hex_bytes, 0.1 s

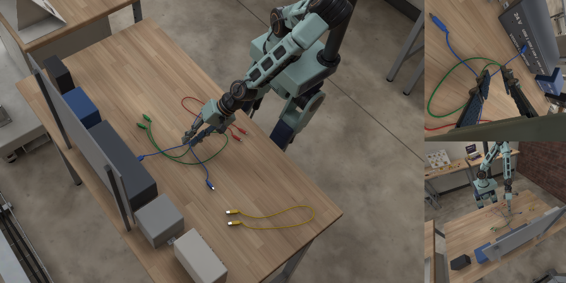R -37 1346 854, -60 79 -16, -78 -62 -14, 28. Base. Camera 1451, 2 85 53, 100 -3 0

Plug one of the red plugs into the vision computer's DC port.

7F27D47D485F82E7D6CC0800800800
